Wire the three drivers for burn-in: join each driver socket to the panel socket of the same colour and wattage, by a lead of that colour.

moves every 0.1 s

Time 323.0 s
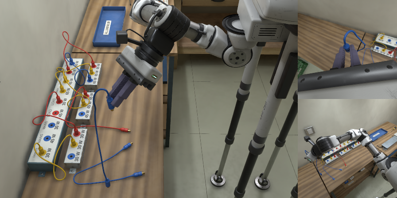C543 R475632391437567461447500585014e496629495

hold
hold
hold
hold
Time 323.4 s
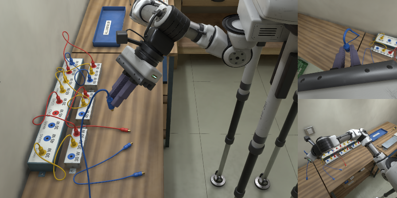C543 R475632391437567461447500585014e496629495

hold
hold
hold
hold
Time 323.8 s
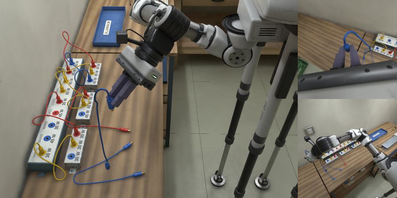C543 R475632391437567461447500585014e496629495

hold
hold
hold
hold
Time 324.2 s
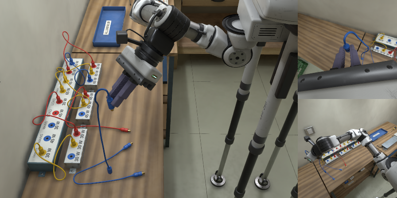C543 R475632391437567461447500585014e496629495

hold
hold
hold
hold
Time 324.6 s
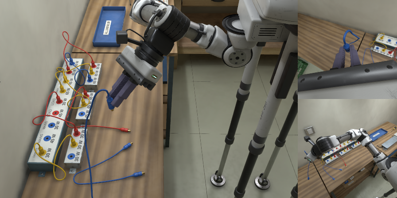C543 R475632391437567461447500585014e496629495

hold
hold
hold
hold
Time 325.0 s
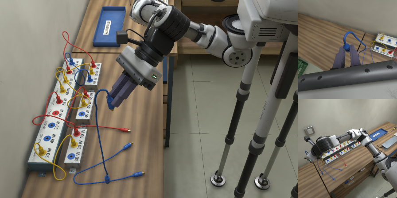C543 R475632391437567461447500585014e496629495

hold
hold
hold
hold
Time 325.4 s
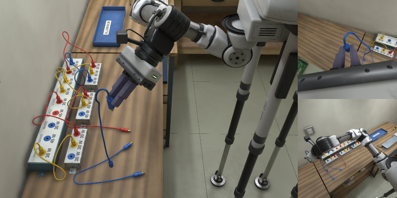C543 R475632391437567461447500585014e496629495

hold
hold
hold
hold
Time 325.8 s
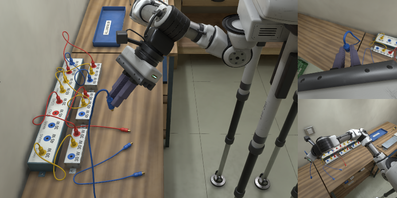C543 R475632391437567461447500585014e496629495

hold
hold
hold
hold
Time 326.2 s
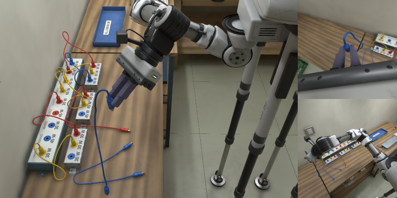C543 R475632391437567461447500585014e496629495

hold
hold
hold
hold
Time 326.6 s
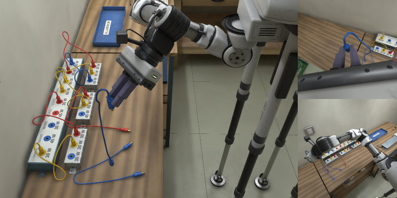C543 R475632391437567461447500585014e496629495

hold
hold
hold
hold
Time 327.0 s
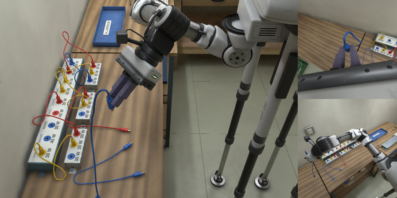C543 R475632391437567461447500585014e496629495

hold
hold
hold
hold
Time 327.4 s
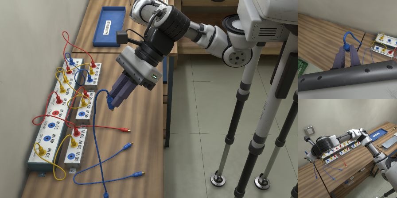C543 R475632391437567461447500585014e496629495

hold
hold
hold
hold
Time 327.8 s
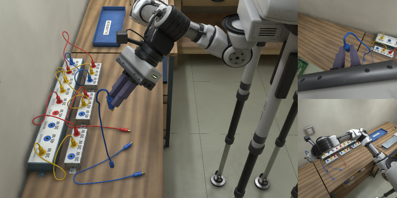C543 R475632391437567461447500585014e496629495

hold
hold
hold
hold
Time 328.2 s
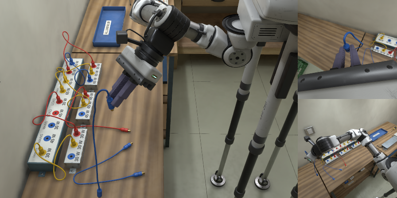C543 R475632391437567461447500585014e496629495

hold
hold
hold
hold
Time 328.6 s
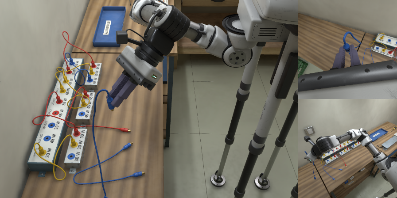C543 R475632391437567461447500585014e496629495

hold
hold
hold
R508501516500501500500
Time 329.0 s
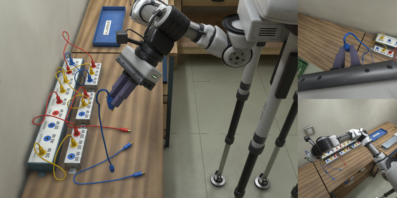C543 R475632391437567461447500585014e496629495

R516503533500503499500
R523505549500505499500e503503537
R526508555501506498500e505503541
R526515558501506499500e506507544
